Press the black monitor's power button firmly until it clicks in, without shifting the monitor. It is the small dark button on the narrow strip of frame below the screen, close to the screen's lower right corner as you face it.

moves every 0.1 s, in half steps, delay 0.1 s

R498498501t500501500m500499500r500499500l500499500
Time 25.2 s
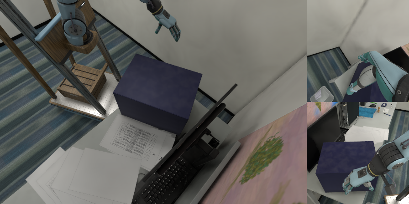C562 R523656437500600500595500470096t515488623i521606624m504606625r487607622l472604602e418550459

Rt503515502m500485501r500490501l500488506
Rt504524503m500481501r499481503l497485507
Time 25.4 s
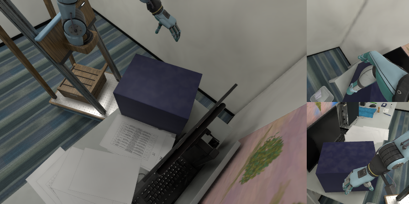C562 R522656437500600500595500470096t515489623i521606624m504606625r487606622l472603603e418550459

Rt505531502m499484502r497480502l496483506
Rt503525499m499481498r497480501l497482505
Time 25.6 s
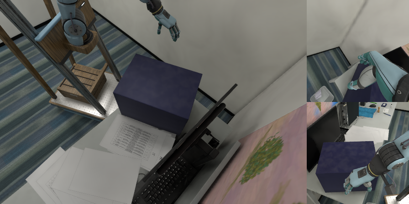C562 R522656437500600500595500470079t518505626i521606624m504591626r487594624l470592608e418550459

Rm500481497r499481499l498482503
Rt501507499m500482496r501481497l500482501
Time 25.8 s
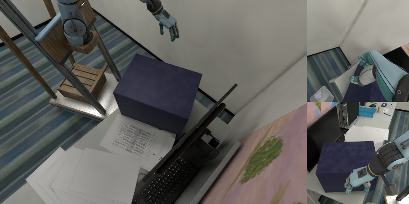C562 R522656437500600500595500470057t520521625i521606624m503581626r485582624l468582611e418550459

Rm501485497r502482496l503483500
Rm501486497r502483495l505484498
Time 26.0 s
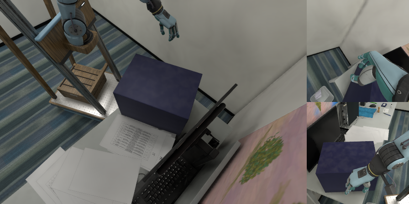C562 R522656437500600500595500470048t520525625i521606624m503570623r485569622l468570612e418550459

Rm501487497r502484494l506486497
Rm500487497r502485494
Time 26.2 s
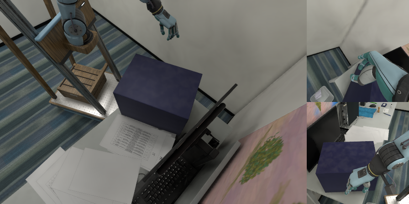C562 R522656437500600500595500470044t521525625i521606624m504561622r487559619l471560611e418550459

Rm500487496r502487494l503494497
Rm501489496l502496497
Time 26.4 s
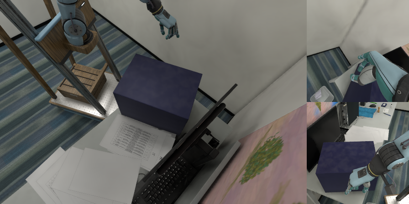C562 R522656437500600500595500470039t521525625i521606624m504554620r488549615l474554609e418550459

Rm501493497r501496498l502496497
Rl502496497
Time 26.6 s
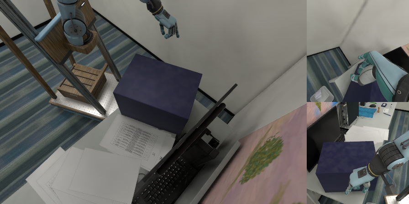C562 R522656437500600500595500470036t521525625i521606624m505546617r489544613l475551607e418550459

Rl502496497
Rl501497497
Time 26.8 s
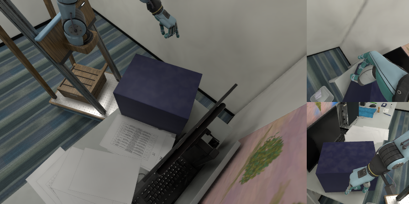C562 R522656437500600500595500470035t521525625i521606624m505545617r489544612l476549605e418550459

hold
R496496502
hold
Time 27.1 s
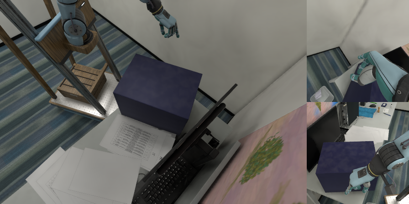C562 R522656437500600500595500470035t521525625i521606624m505545616r489544612l477546603e418550459

hold
hold
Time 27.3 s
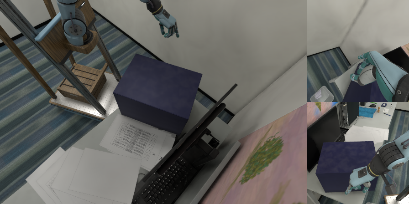C562 R522655437500600500595500470035t521525625i521606624m505545616r489544612l477546602e418550459

R496500482498502496500
R494500461496504495500
R488502429494506492500
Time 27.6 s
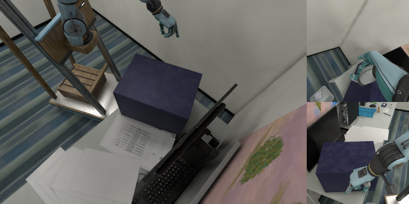C562 R522655437500600500595500470035t521525625i521606624m505545616r489544612l477546602e418550458

R483502407491508489500
R479502387487510486500
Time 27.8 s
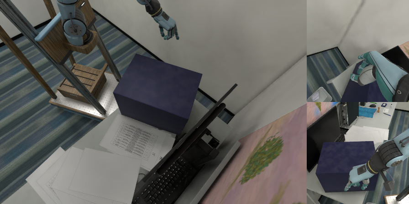C562 R522656432502600498595497468035t521525625i521606624m505545616r489544612l477546602e418550458

R474502376485512487500
R470502371484512488500
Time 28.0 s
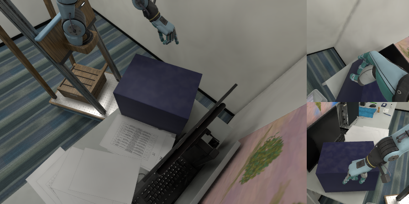C562 R520656422506600495594493466035t521525625i521606624m505545616r489544612l477546602e417550456

R467500370484514488500
R465498371484514488500
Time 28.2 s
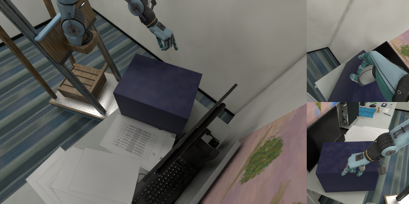C562 R518656411510599490592487463035t521525625i521606624m505545616r489544612l477546602e418550454

R465496371484514488500
R463496370484514488500
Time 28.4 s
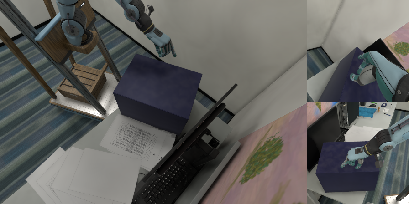C562 R516656400513598485590482460035t521525625i521606624m505545616r489544612l477546602e418550452

R462494373482514488500
R459492372483514490500
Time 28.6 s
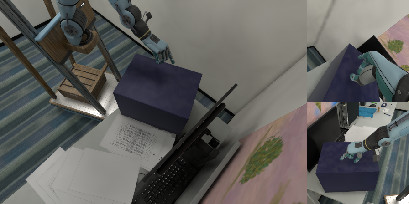C562 R513656388516597480587477457035t521525625i521606624m505545616r489544612l477546602e419551449

R457492372484512489500
R457492372486512489500
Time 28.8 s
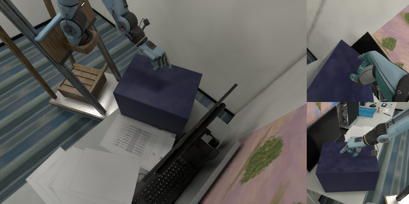C562 R510656377518595474585472455035t521525625i521606624m505545616r489544612l477546602e421551447

R456496373487512490500
R454496374489512490500
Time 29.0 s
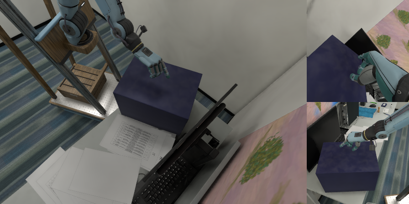C562 R506655365520593470582467453035t521525625i521606624m505545616r489544612l477546602e423552443

R450500376489510490500
R448504376491510489500
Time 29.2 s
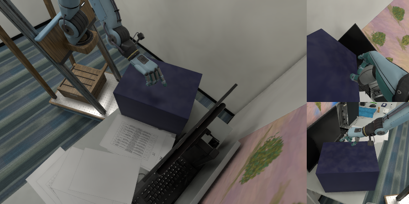C562 R502655354521592466579463451035t521525625i521606624m505545616r489544612l477546602e425553439

R446510377492508491500e536528436
R445518378493508490500
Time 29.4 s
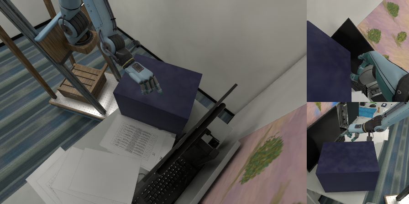C562 R498655343523590463577459450035t521525625i521606624m505545616r489544612l477546602e427555434

R443526381495506489500
R442536383497506488500
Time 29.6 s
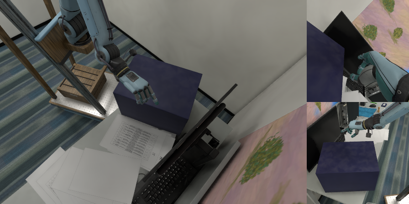C562 R494656332525588460574456449035t521525625i521606624m505545616r489544612l477546602e430558428

R442544388499504487500
R444556391499502487500
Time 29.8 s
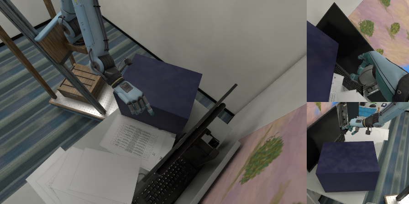C562 R489659322527587459572453449035t521525625i521606624m505545616r489544612l477546602e433561420

R446566397501502487500
R449580404500500485500
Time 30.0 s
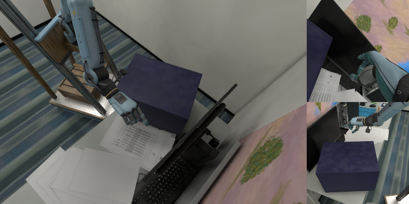C562 R484664312530586459570451448035t521525625i521606624m505545616r489544612l477546602e435566411

R454590411500500485500
R460600419500498485500
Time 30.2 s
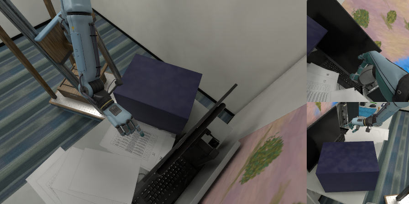C562 R480670303533585459568448448035t521525625i521606624m505545616r489544612l477546602e437572402

R468606427499498483500
R474612435497500484500
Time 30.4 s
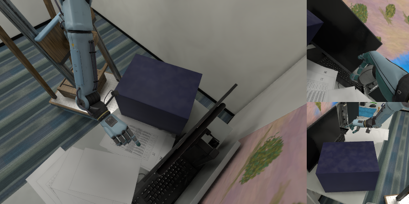C562 R477679296537584459566445448035t521525625i521606624m505545616r489544612l477546602e438580392

R481616441495502485500
R493616449495502485500
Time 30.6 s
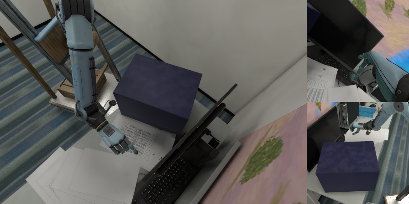C562 R475689289542581459563442448035t521525625i521606624m505545616r489544612l477546602e438590383

R500610454494502487500
R509596466493502490500
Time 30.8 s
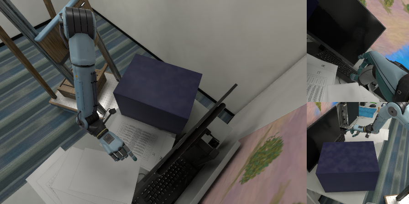C562 R474699284545579458560439449035t521525625i521606624m505545616r489544612l477546602e439600375

R510580474495502493500
R512556484496502495500e511566475
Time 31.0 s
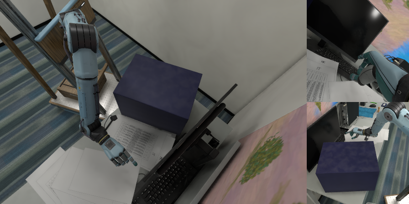C562 R474708281547577457558436449035t521525625i521606624m505545616r489544612l477546602e439610370

R510538489e511546486
R507520495
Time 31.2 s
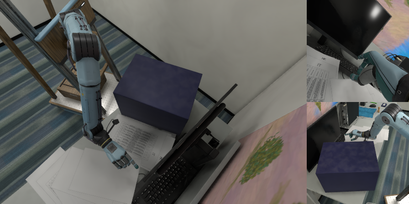C562 R476714279548576456557435450035t521525625i521606624m505545616r489544612l477546602e440616367

R503508497
R500502500
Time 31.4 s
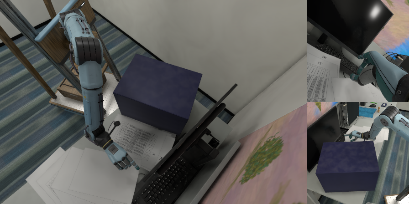C562 R477717278548575455556434450035t521525625i521606624m505545616r489544612l477546602e441619366

hold
R499498503
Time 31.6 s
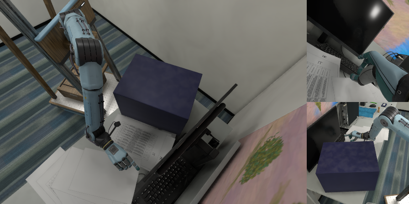C562 R477717278548575455556434450035t521525625i521606624m505545616r489544612l477546602e441619366

hold
hold
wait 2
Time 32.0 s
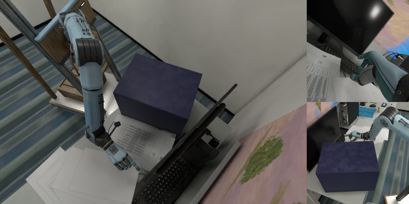C562 R477718278548575455556434450035t521525625i521606624m505545616r489544612l477546602e441620366

R502494504
hold
hold
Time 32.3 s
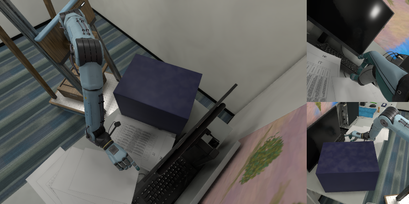C562 R477718278548575455556434450035t521525625i521606624m505545616r489544612l477546602e441620366

R499496503
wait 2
R508498494
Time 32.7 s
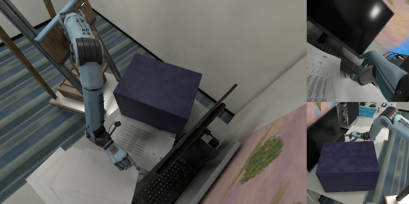C562 R477717278548575455556434450035t521525625i521606624m505545616r489544612l477546602e441619366

R519500488
R530502478
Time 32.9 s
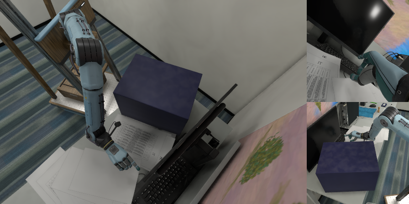C562 R478717277548575455556434450035t521525625i521606624m505545616r489544612l477546602e441619366

R535502476
R532500477
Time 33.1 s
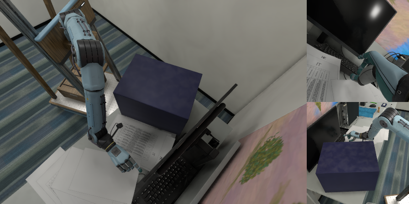C562 R480718275548575455556434450035t521525625i521606624m505545616r489544612l477546602e441621366

R524500481
R516498486
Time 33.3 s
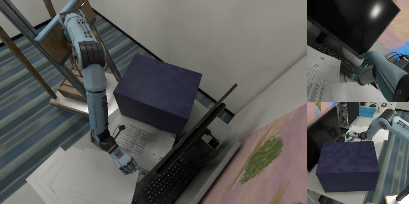C562 R483719273548575455556434450035t521525625i521606624m505545616r489544612l477546602e442623366

R513496490
R509496492
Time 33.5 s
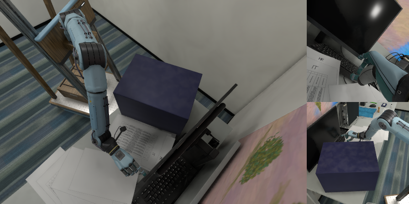C562 R485719271548575455556434450035t521525625i521606624m505545616r489544612l477546602e442624365

R507496495
hold
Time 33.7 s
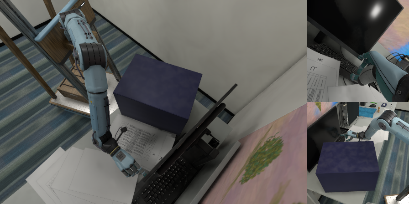C562 R486718270548575455556434450035t521525625i521606624m505545616r489544612l477546602e443625365

R502498499
hold
hold
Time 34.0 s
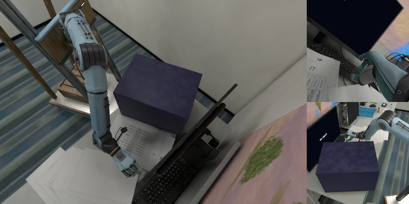C562 R486718270549575455556434450035t521525625i521605624m505545616r489544612l477546602e443625365

hold
R502498499
R504498498
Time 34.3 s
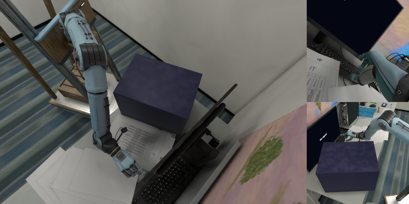C562 R486718270549575455556434450035t521525625i521605624m505545616r489544612l477546602e443625365

hold
R501498502
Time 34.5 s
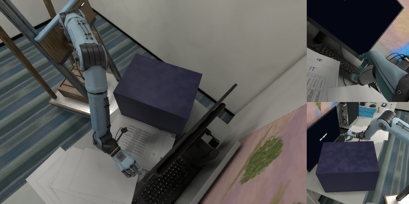C562 R486718270549575455556434450034t521525625i521605625m505545616r489544612l477546602e443625365

R490496511
R478496525
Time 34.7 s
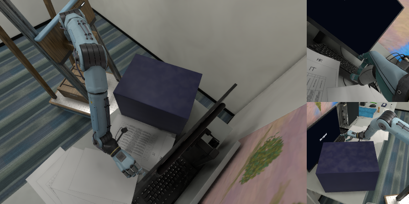C562 R486719270549575455556434450034t521525625i521605625m505545616r489544612l477546602e443625365

R458492544
R440486563
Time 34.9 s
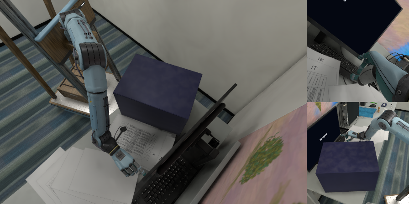C562 R484718272549575455556434450035t521525625i521606624m505545616r489544612l477546602e442624365

R431476572
R432472573
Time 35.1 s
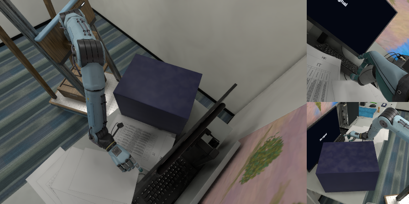C562 R479717278548575455556434450035t521525625i521606624m505545616r489544612l477546602e442621366

R443472560
R458476544
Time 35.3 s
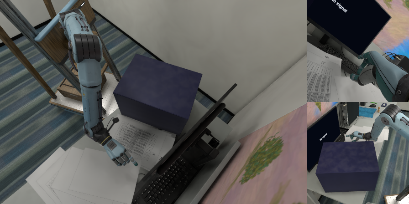C562 R473715284548575455556434450035t521525625i521606624m505545616r489544612l477546602e440616367

R476484526
hold
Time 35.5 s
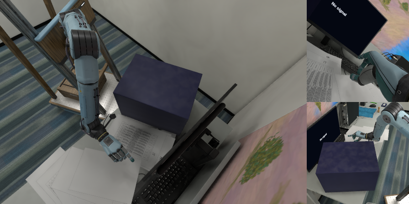C562 R470713287548575455556434450035t521525625i521606624m505545616r489544612l477546602e439612368

hold
hold
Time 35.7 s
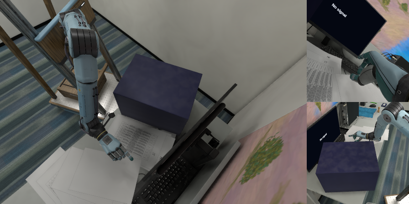C562 R469713288548575455556434450035t521525625i521606624m505545616r489544612l477546602e439611369

hold
hold
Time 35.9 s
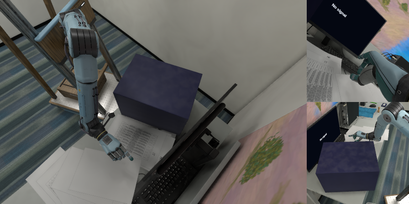C562 R469713288548575455556434450035t521525625i521606624m505545616r489544612l477546602e439611369

hold
hold
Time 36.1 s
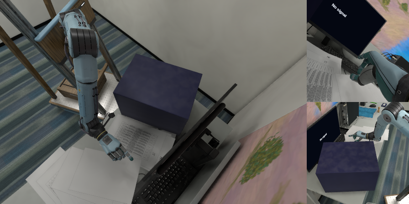C562 R469713288548575455556434450035t521525625i521606624m505545616r489544612l477546602e438611369

hold
hold
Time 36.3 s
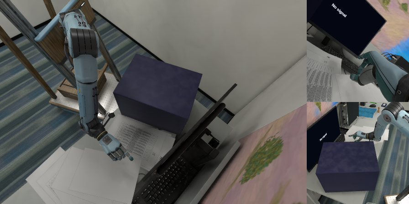C562 R469713288548575455556434450035t521525625i521606624m505545616r489544612l477546602e438611369

done
